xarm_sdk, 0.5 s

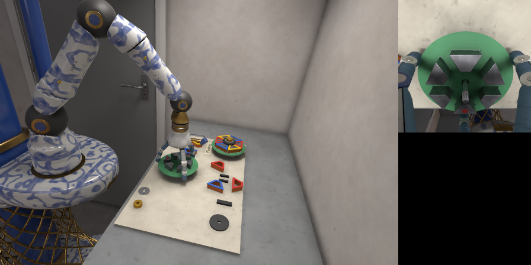R 432 164 41, 0 0 -100, -49 -87 0, 142, tips 0 -80 146, 72 41 145, -71 40 146. Base. Camera 624 -524 561, -15 87 -47, 97 21 8
arm.set_servo_cartesian([432.4, 164.5, 40.9, 180.0, 0.1, -29.1])
arm.set_gripper_position(850)
arm.move_thumb(0.0, -80.5, 146.4)
arm.move_index(72.0, 40.6, 145.4)
arm.move_middle(-71.3, 40.3, 145.9)
base.move(0.0, 0.0, 0.0)

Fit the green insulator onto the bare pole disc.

arm.set_servo_cartesian([432.5, 163.8, 58.2, 180.0, 0.1, -29.1])
arm.move_thumb(0.0, -87.4, 144.1)
arm.move_index(77.7, 43.4, 142.9)
arm.move_middle(-77.2, 43.4, 143.5)
base.move(-0.1, -0.2, 0.0)
